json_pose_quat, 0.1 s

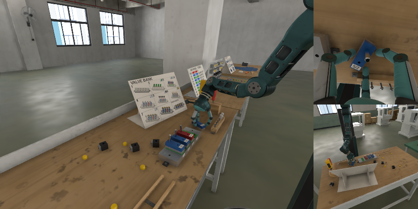R 446 -130 28, 0 0 -100, -43 -90 0, 57, tips 0 -37 152, 32 18 153, -32 19 152. Base. Camera 224 733 493, 49 -79 -38, -85 -53 1
{"arm": {"position": [0.446, -0.130, 0.028], "rotation": [0.001, -0.976, 0.218, 0.000], "gripper": 0.057, "thumb": [0.000, -0.037, 0.152], "index": [0.032, 0.018, 0.153], "middle": [-0.032, 0.019, 0.152]}, "base": [0.000, 0.000, 0.000]}

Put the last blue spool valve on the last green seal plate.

{"arm": {"position": [0.447, -0.130, 0.027], "rotation": [0.001, -0.976, 0.219, -0.001], "index": [0.031, 0.019, 0.153], "middle": [-0.033, 0.019, 0.152]}}
